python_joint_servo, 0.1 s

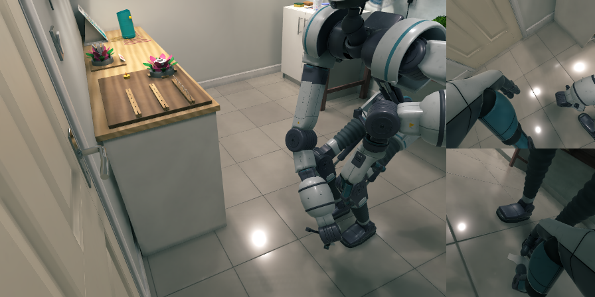R joints 58 -5 -97 48 -124 83 39, 228 113 93, -5 -3 -100, -86 -50 6, 9, tips 24 37 133, 26 78 135, 9 55 81. L joints 66 96 -40 144 80 -76 52, 398 351 742, -54 -1 -84, -84 1 54, 119, tips 22 14 152, 30 -130 154, 6 -130 154. Torso joints 238. Base. Camera 1065 841 1398, -31 -77 -56, -90 42 -7
right.servo_j([1.009, -0.091, -1.686, 0.832, -2.166, 1.443, 0.675])
right.gripper.move(0.009)
right.move_thumb(0.024, 0.037, 0.133)
right.move_index(0.026, 0.078, 0.135)
right.move_middle(0.009, 0.055, 0.081)
left.servo_j([1.159, 1.672, -0.700, 2.510, 1.401, -1.321, 0.907])
left.gripper.move(0.119)
left.move_thumb(0.022, 0.014, 0.152)
left.move_index(0.030, -0.130, 0.154)
left.move_middle(0.006, -0.130, 0.154)
torso.move(0.238)
base.move(0.000, 0.000, 0.000)

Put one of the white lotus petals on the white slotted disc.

right.servo_j([1.009, -0.106, -1.681, 0.798, -2.153, 1.452, 0.655])
right.gripper.move(0.000)
right.move_thumb(0.024, 0.041, 0.132)
right.move_index(0.026, 0.075, 0.134)
right.move_middle(0.009, 0.055, 0.082)
left.servo_j([1.159, 1.672, -0.700, 2.510, 1.402, -1.320, 0.906])
